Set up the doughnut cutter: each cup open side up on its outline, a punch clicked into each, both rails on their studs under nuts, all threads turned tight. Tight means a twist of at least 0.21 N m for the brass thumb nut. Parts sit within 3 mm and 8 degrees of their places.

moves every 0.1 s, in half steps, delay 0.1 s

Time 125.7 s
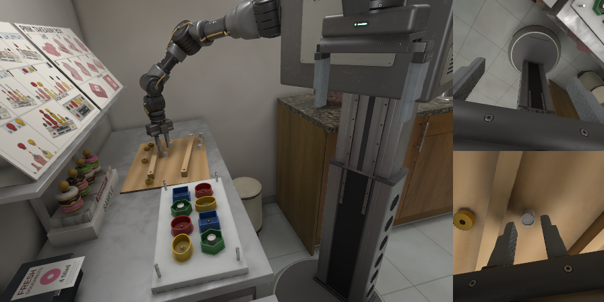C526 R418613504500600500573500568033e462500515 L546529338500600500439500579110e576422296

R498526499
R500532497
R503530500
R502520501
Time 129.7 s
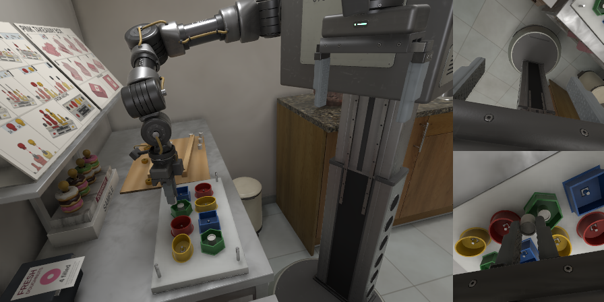C526 R453603389500600500502500600020e442502440 L546529338500600500439500579110e577423297

R534502388499478502500
R531510401500480500500
R525522417500484500500
R515528448500490500500
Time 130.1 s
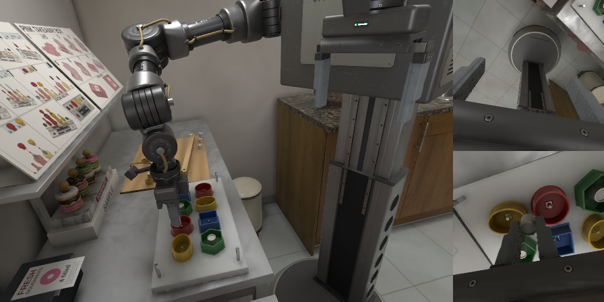C526 R460604368500600500487500599020e448503419 L546529338500600500439500579110e577423297

R508530472497494500500
R502520491
hold
R500500500500500500500
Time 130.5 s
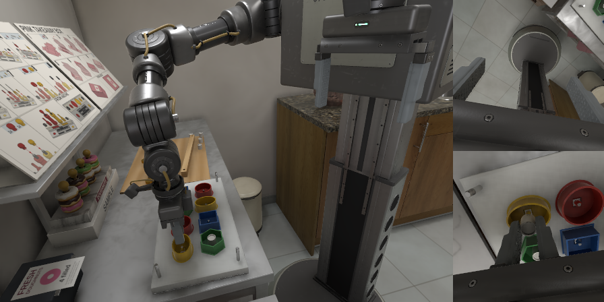C526 R462609360500600500482500598020e452507412 L546529338500600500439500579110e577423297

hold
hold
R502512501
R500524503
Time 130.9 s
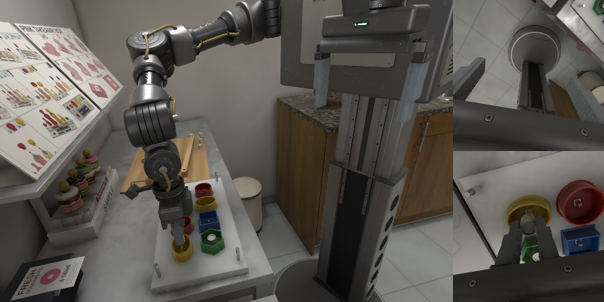C526 R462609360500600500482500598020e452507412 L546529338500600500439500579110e577423297

R500530503
R499526502
R500524500
R500524500
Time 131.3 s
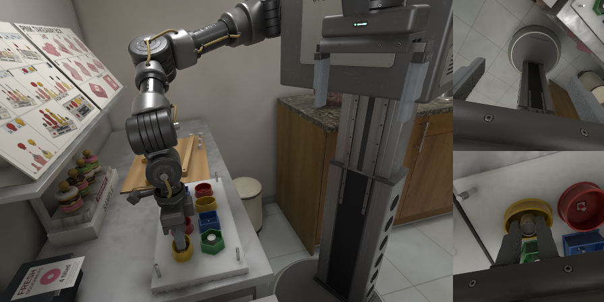C526 R462613361500600500482500598020e453511411 L546529338500600500439500579110e577423297

R500522500
R500520500
R500522500
hold
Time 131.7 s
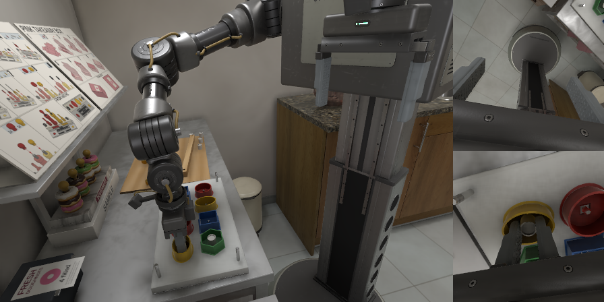C526 R462616361500600500482500598020e454513411 L546529338500600500439500579110e577423297

hold
R500510503
R500500503
R500498503
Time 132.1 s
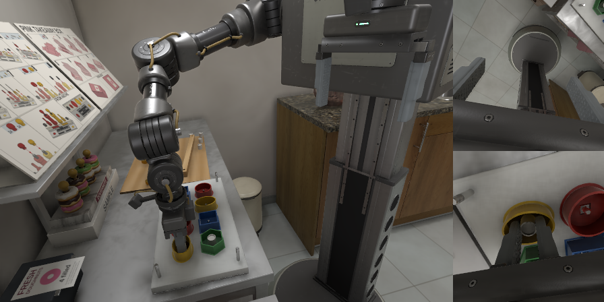C526 R462616361500600499482500598020e454513411 L546529338500600500439500579110e577423297

hold
hold
hold
hold
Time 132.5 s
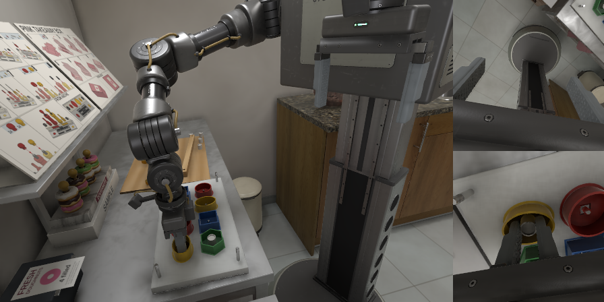C526 R462616361500600499482500598020e454512411 L546529338500600500439500579110e577423297

R500500500500500500500
hold
hold
hold
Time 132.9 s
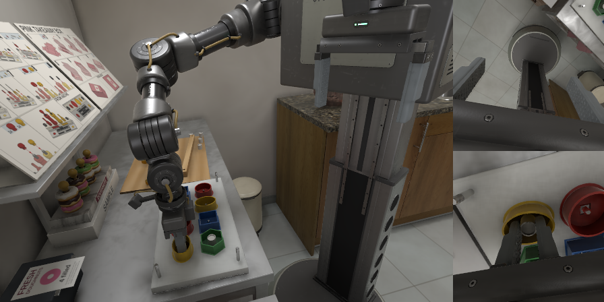C526 R462616361500600500482500598020e454512411 L546529338500600500439500579110e577423297

R500500500500500500510
R500500500500500500504
hold
hold
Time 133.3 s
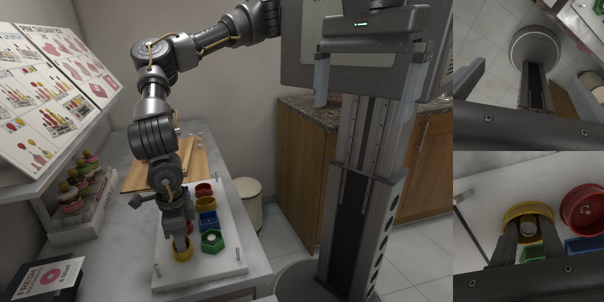C526 R462616361500600500482500598026e454512411 L546529338500600500439500579110e577423297

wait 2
R502496501
R502486501
R499470502
R500456500
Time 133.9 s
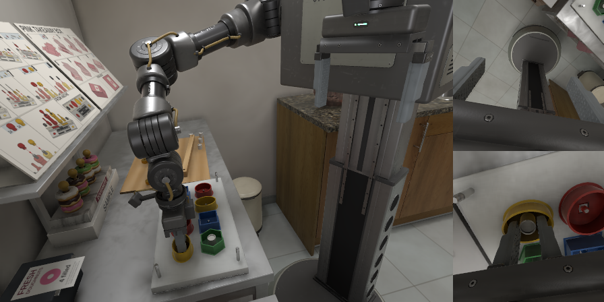C526 R462614361500600500482500598024e454512411 L546529338500600500439500579110e577423297

R499452510
R500464537
R497478568501502498509
R496492598
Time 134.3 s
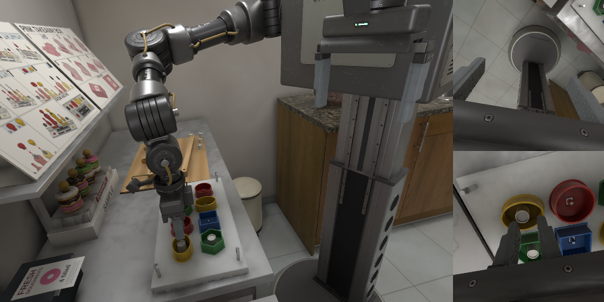C526 R462607365500600499482500598024e451507415 L546529338500600500439500579110e577423297

R494496615500504500500
R497500625
R499500625500504500500e474492609
R499500622
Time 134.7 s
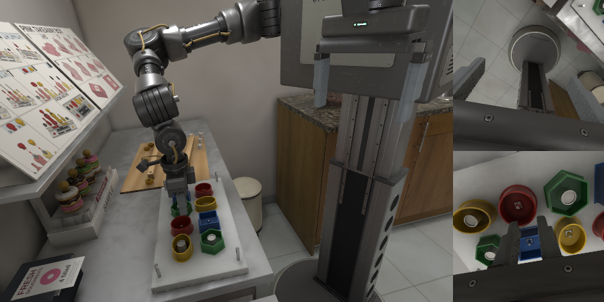C526 R461606386500600499484501599026e444505433 L546529338500600500439500579110e577423296

R498500624
R496500622501502498500
R496502622501504498500
R496500622
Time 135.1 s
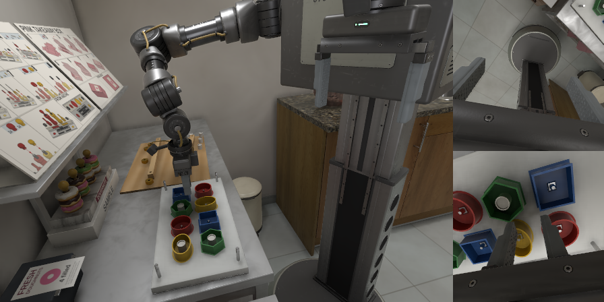C526 R461606410500600500486500599033e441504455 L546529338500600500439500579110e577423297

R498500624500504500500e516486623
R498500624
R498500624502502501500
R496500622502502501500
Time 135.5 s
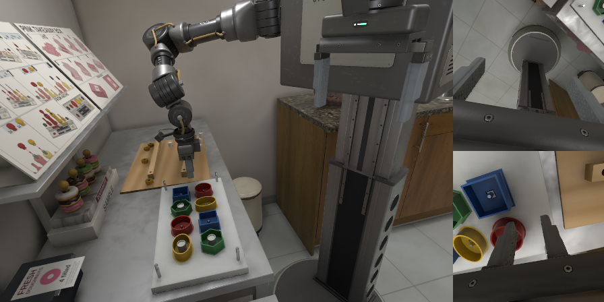C526 R460606434500600499488501599033e444502479 L546529338500600500439500579110e577423296

R496500622
R498500624500504500500
R498500624
R498500624500504500500
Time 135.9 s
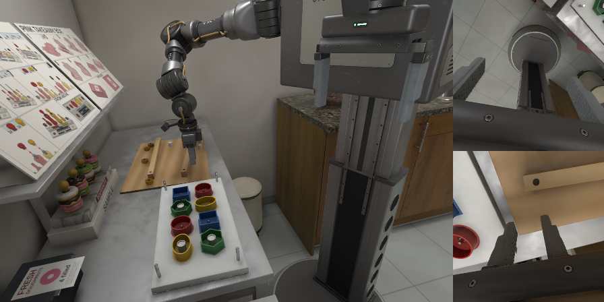C526 R460606457500600500490500599033e454500503 L546529338500600500439500579110e577423296

R496500622
R496500622500504500500
R498500624
R498498621500504500500
